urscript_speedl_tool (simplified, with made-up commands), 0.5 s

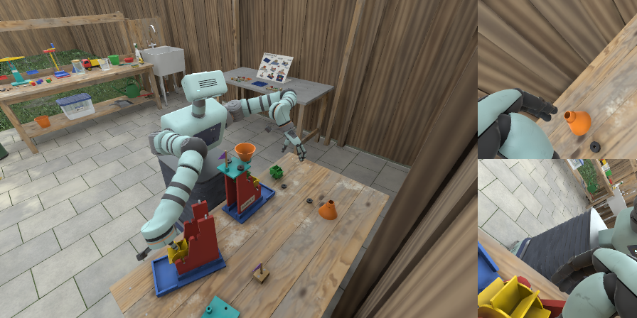R -246 681 463, 20 98 7, -44 3 90, 49, tips 13 8 105, 18 69 105, 3 69 105. L 226 591 833, 0 100 1, -72 0 69, 81, tips 13 10 103, 18 -89 104, 3 -90 105. Base. Camera 867, -2 59 81, 100 3 0

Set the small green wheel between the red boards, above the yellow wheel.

right: speedl(in_tool([-0.001, 0.001, -0.009, 0.00, 0.00, 0.00]), a=5)
right: rq_move(101)
right: set_thumb([0.000, 0.000, 0.000])
right: set_index([0.000, 0.000, 0.000])
right: set_middle([0.000, 0.000, 0.000])
left: speedl(in_tool([-0.002, -0.012, -0.022, 0.00, 0.00, 0.09]), a=5)
left: rq_move(0)
left: set_thumb([0.000, -0.010, 0.002])
left: set_index([0.000, 0.010, 0.002])
left: set_middle([0.000, 0.012, 0.000])
set_base([0.000, 0.000, 0.000])
